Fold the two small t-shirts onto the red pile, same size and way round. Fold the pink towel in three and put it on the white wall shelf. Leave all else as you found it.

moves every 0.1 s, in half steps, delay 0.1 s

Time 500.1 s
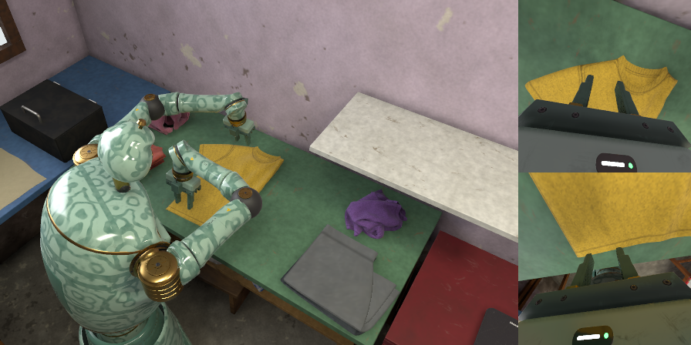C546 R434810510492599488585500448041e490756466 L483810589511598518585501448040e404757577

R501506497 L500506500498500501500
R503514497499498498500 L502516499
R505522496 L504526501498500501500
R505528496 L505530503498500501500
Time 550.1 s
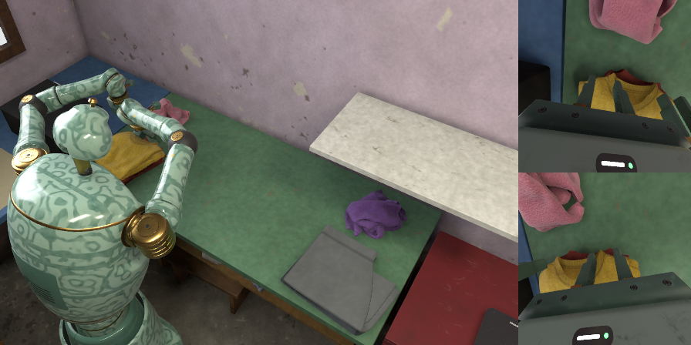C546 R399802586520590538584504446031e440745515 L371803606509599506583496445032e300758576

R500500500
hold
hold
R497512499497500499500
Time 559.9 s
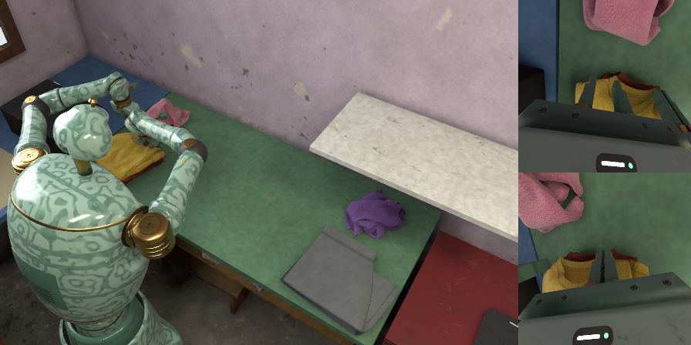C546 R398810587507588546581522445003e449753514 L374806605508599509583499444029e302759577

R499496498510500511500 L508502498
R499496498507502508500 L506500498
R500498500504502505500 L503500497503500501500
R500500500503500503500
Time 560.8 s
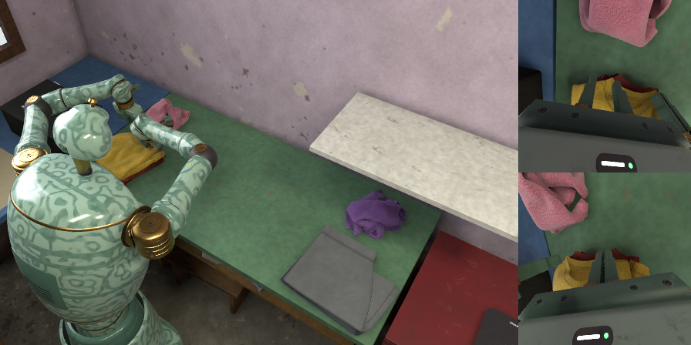C546 R399809587499585553578534447003e455756512 L376807605508599512583500444029e303759577

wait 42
R499498498
hold
hold
hold
hold
hold
hold
hold
hold
hold
hold
hold
L503508497
L507516496
L509520495
L509518495499500498500
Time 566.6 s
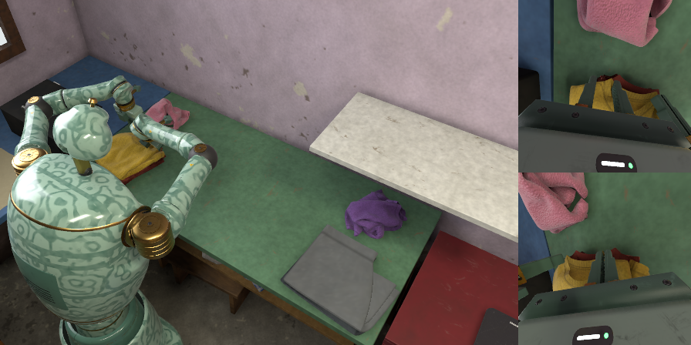C546 R399809587499585553578534447003e455756512 L377808605508599512583500444029e304760577

L505510496
hold
hold
hold
hold
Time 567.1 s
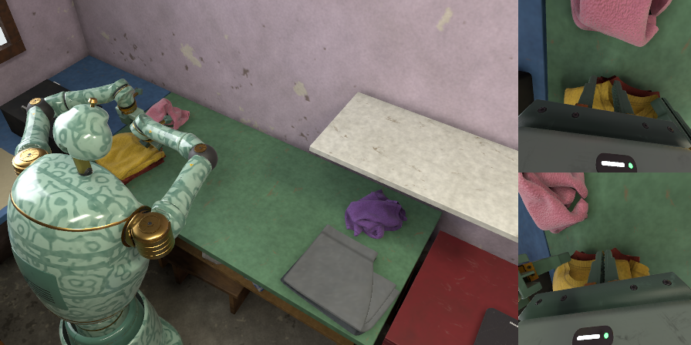C546 R399809587499585553578534447003e455756512 L378811604508599511583499444029e304762577

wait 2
L499500498
L499502498
L500502500
L500502500
L502502499
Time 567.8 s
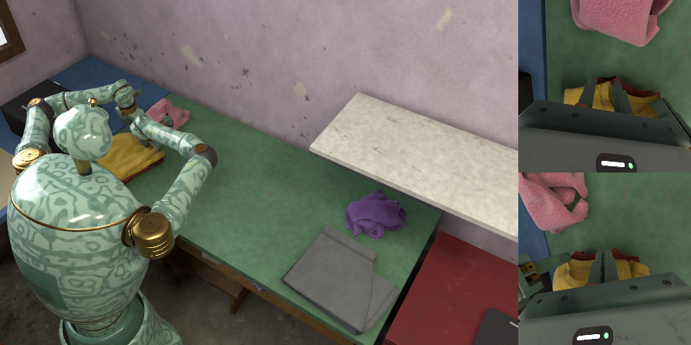C546 R399809587499585553578534447003e455756512 L378812604508599511583499444029e304762577

L502504499
hold
L499502498500500500497
L499502498500500500509
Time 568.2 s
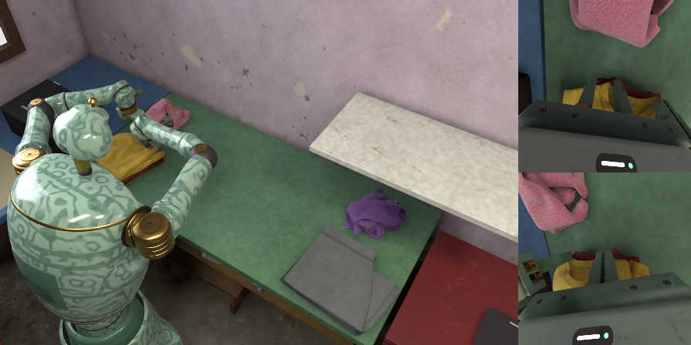C546 R399809587499585553578534447003e455756512 L378813604508599511583499444029e304762577

L500504500
hold
hold
L500502500500500500495
hold
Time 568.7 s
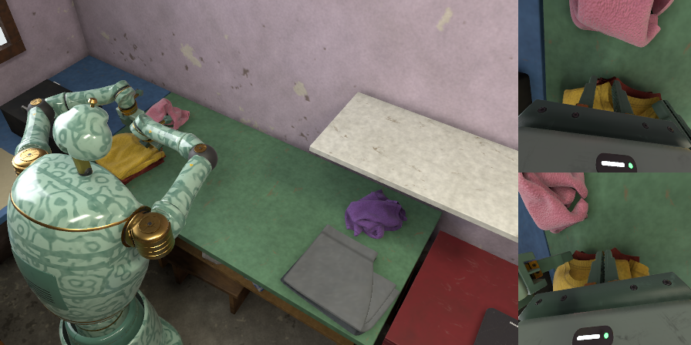C546 R399809587499585553578534447003e455756512 L378813604508599511583499444028e305763577

hold
hold
L499504498500500500496
hold
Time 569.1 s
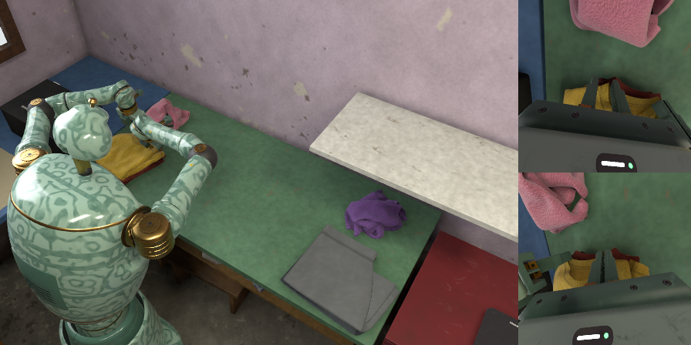C546 R399809587499585553578534447003e455756512 L378813604508599511583499444019e305762577

hold
L499502498
L499502498500500500495
hold
L500504500
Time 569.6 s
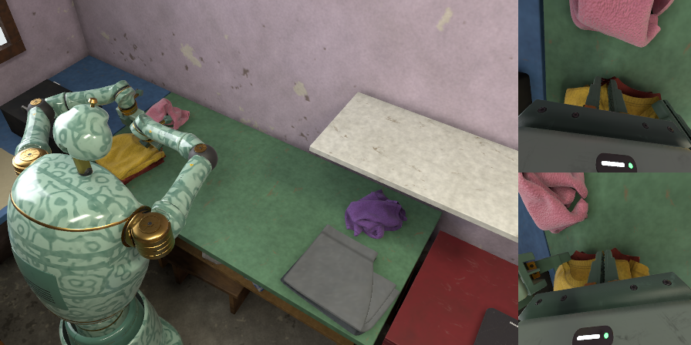C546 R399809587499585553578534447003e455756512 L378813604508599511583499444015e304762577

hold
L500502500500500500496
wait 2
L499504498
L499504498500500500495
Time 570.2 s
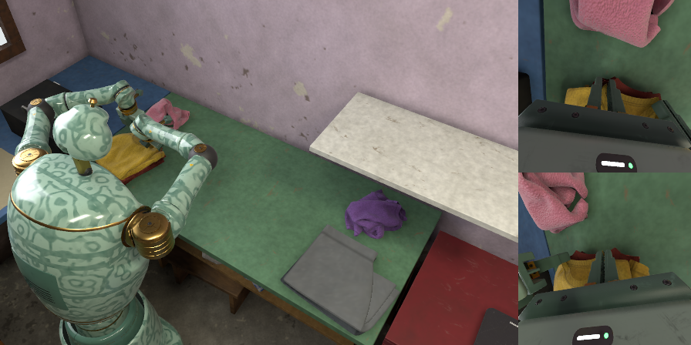C546 R399809587499585553578534447003e455756512 L378813604508599511583499444011e305763577

L500502500500500500494
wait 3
L500504500
hold
hold
L500502500
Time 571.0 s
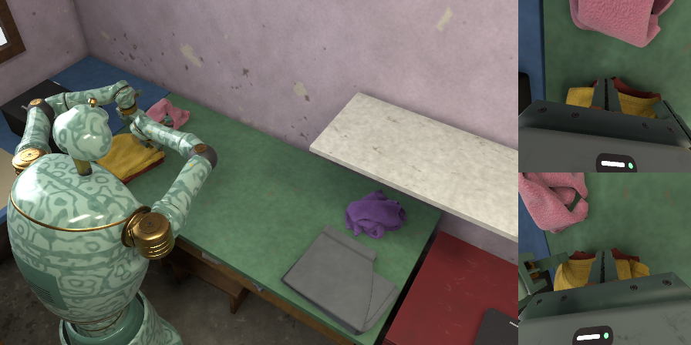C546 R399809587499585553578534447003e455756512 L378813604508599511583499444003e305763577

hold
hold
hold
L500504500
hold
hold
L500502500
hold
hold
L500504500
hold
hold
L500502500
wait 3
L500504500
hold
hold
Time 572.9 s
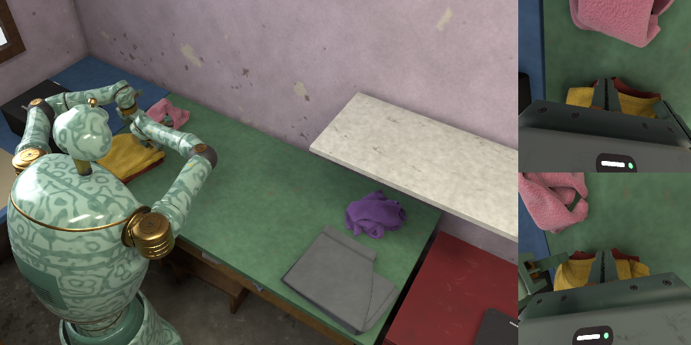C546 R399809587499585553578534447003e455756512 L378813604508599511583499444003e305763577

hold
L499502498
hold
hold
L500504500
hold
hold
L500502500
hold
hold
hold
L500504500
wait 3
L499502498
hold
hold
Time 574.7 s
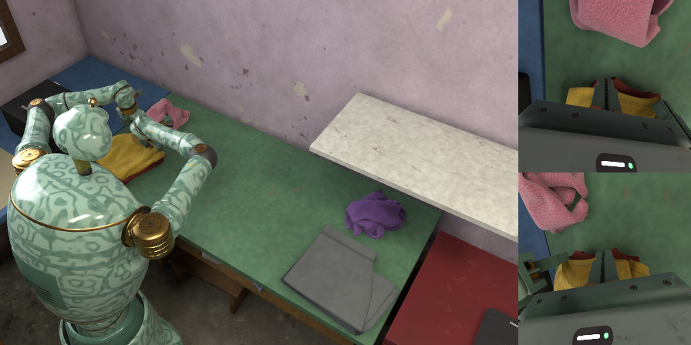C546 R399809587499585553578534447003e455756512 L378813604508599511583499444003e304763577

L500504500
hold
hold
L500502500
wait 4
R500492500 L497494499499502498500
R499482498499500498500 L497482497498502494500
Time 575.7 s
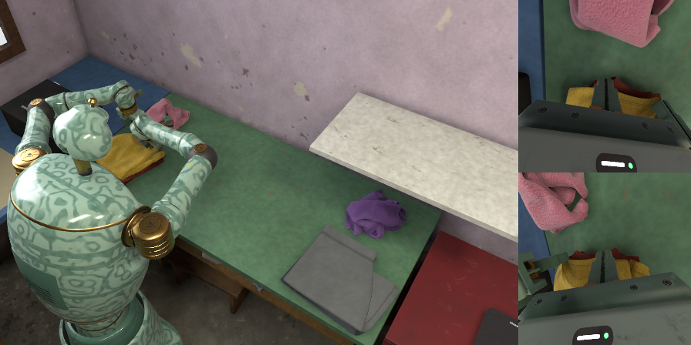C546 R399809587499585553578534447003e455756512 L378813604508599511583499444003e305763577

R499472496 L496466495499500492500
R496466493499498498500 L494458494499500490500
R496462493 L492456490500500487500
R495462491499500498500 L492456488501500489500
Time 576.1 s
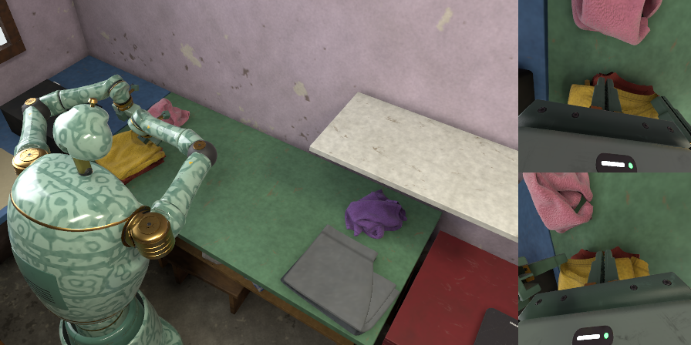C546 R398802586500585553579533448003e455752512 L377805603515598510582493444002e301761576

R494462487 L491458486501498489500
R491462484497500499500 L490460482503498489500
R490460482 L489460478503500491500
R488460481499500498500 L487460479501500491500
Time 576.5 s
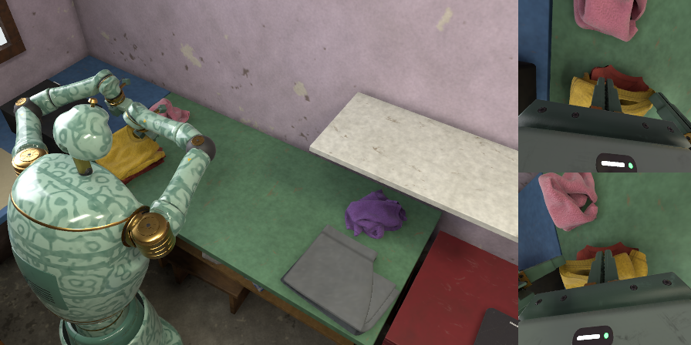C546 R397794583501585552579531447003e455747511 L375796600524596512582487444002e295759574

R489460480499500498500 L489460478501498491500
R489460480499500498500 L491460478501498491500
R492460482499500498500 L491458480501500491500
R493458483497500499500 L492458482503500491500
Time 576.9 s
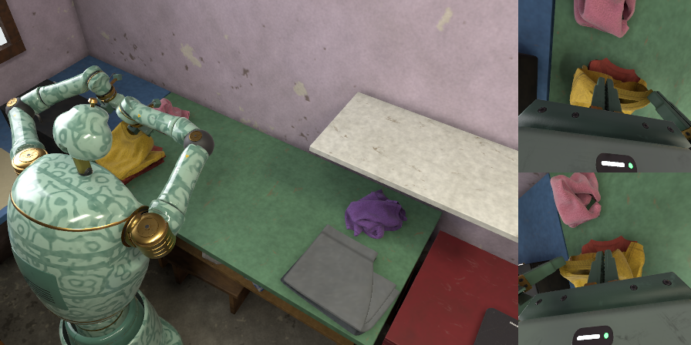C546 R394785579502586552579530447003e454740510 L373787595530594514582482445002e290757572

R493458485497500499500 L493460483504498492500
R494458487 L495458485502498493500
R496458487 L496456487503500495500
R496456487499500498500 L496456487505500496500
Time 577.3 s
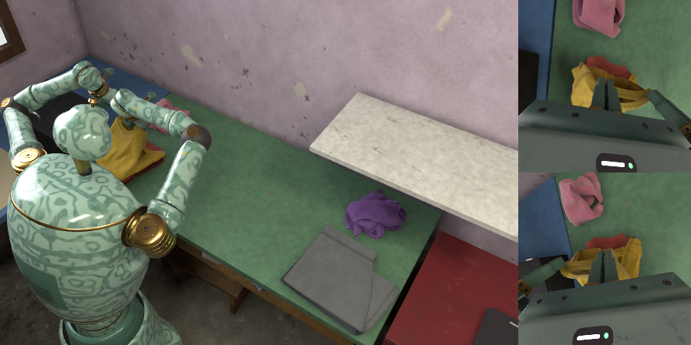C546 R393776576503586551580529447003e453734509 L371778592535592516581479445002e287755570

R496456489 L496456487504498494500
R496454489 L496456487503498495500
R497454490 L496456489503500495500
R498456492 L498456488503500495500
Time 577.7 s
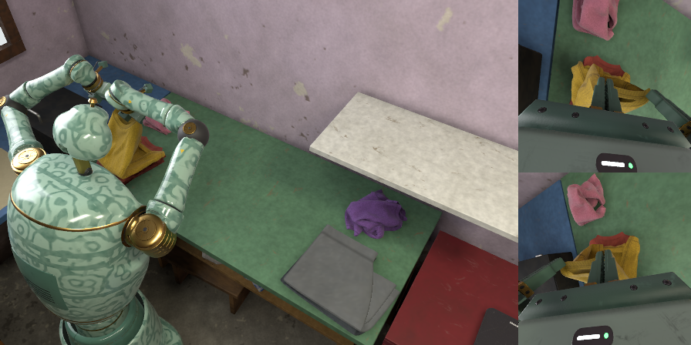C546 R392766573503586550580528447003e451728507 L370768590538590520581477446002e286752569

R498458492 L497458490503498497500
R499464492499500498500 L498464492503498497500
R501472496 L500474494503500497500
R499482496 L499482496
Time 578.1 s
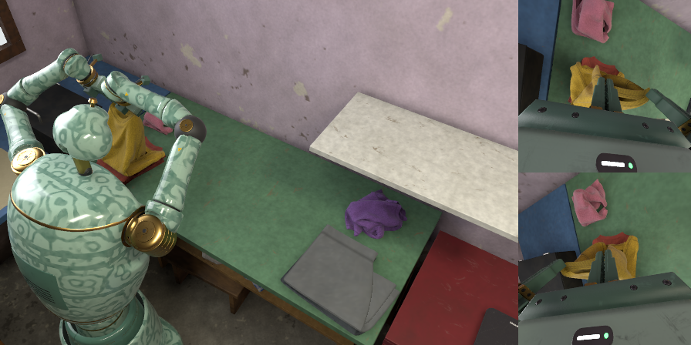C546 R392758572504586550580527447003e450722505 L370760588541588522581476446002e286749569

R499490498 L499490498
hold
hold
R499500498
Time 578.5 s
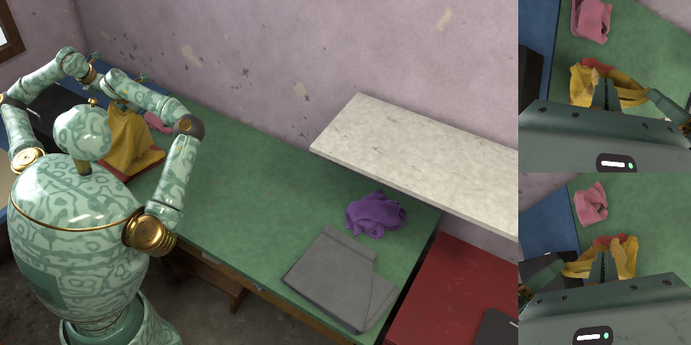C546 R392756572504587550580527447003e449721504 L370758588541588523580476445002e287748569

hold
L499498498
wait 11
R499498498
R499490498 L499490498
R499476496e495476491 L499476496502500499500e499482496
R498462494502500499500e491456484 L498462494e497468490
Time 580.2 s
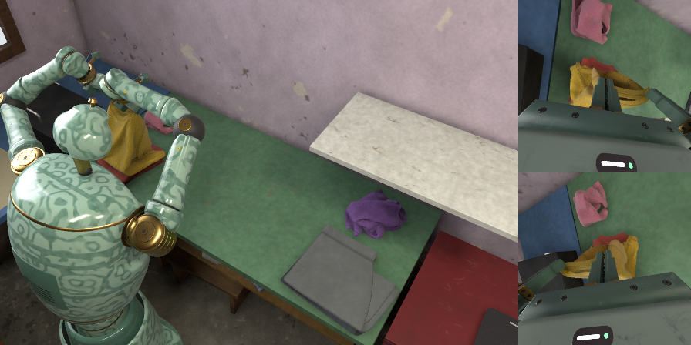C546 R392756572504587550580527447003e449721504 L370758588541588523580476445002e287748569

R498450492e489446480 L496450495e499456490
R499446496e485446480 L499446496e503452491
R501452502e486454483 L500452500500500500500e504460492
R500458500e489460487 L500458500e502464493
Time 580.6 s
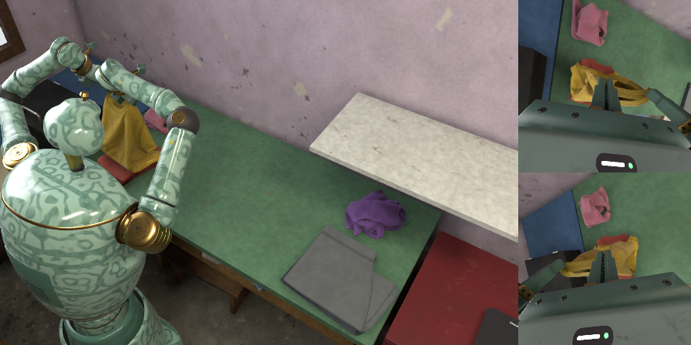C546 R391745571504586551580527447003e446709500 L370747587542588523580477445002e287738567

R499464498e492462488 L499464498e499464492
R499464498e492462488 L499464498e499462492
R500462500e490462489 L500462500e499462492
R500464500e492464490 L500466500e499464492
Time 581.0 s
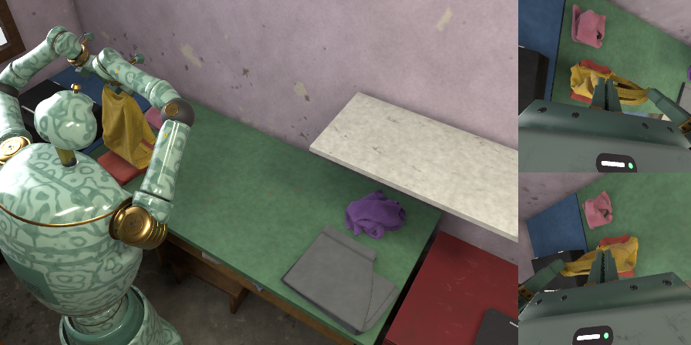C546 R391737571504586551580527447003e444701497 L370739587542588523580476445002e287730566

R501462497e492460490 L500462500e499460492
R502458499e490456489 L502456499e501456491
R502458499e490458489 L502458499e501456491
R501468502e491464492 L501468502e499464492
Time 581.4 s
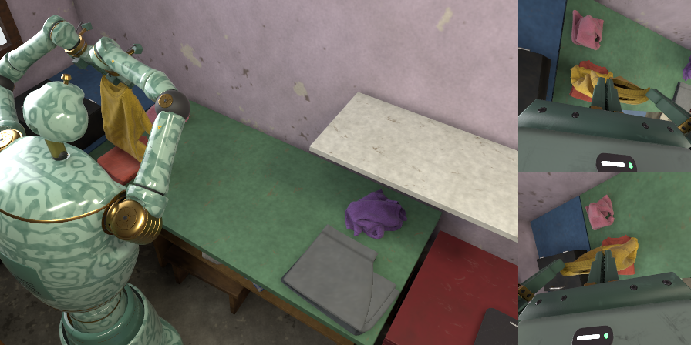C546 R392728571504586551580527447003e442692495 L370730587542588523580476445002e287721564

R501482502e494472496 L501482502e498474492
R503494501e501486496
R502500499 L500500500
R502500499498500501500 L500500500498500501500
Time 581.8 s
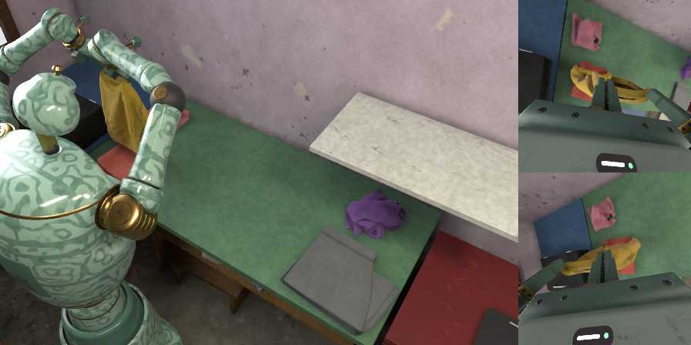C546 R392724572504586551580527447003e441686493 L370726588542588523580476445002e287715562

hold
hold
hold
hold
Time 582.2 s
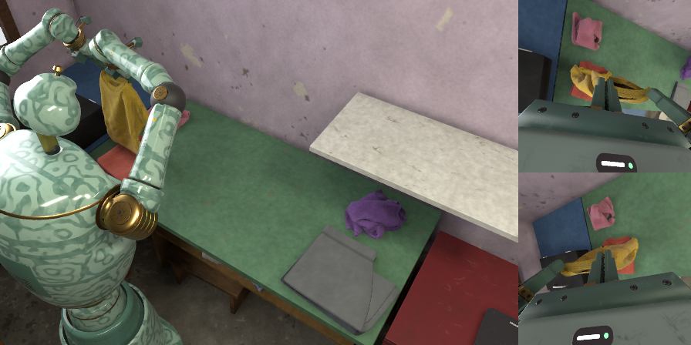C546 R392724572504587550580527447003e441686493 L370726588541588522580476445002e287715563

hold
hold
hold
hold
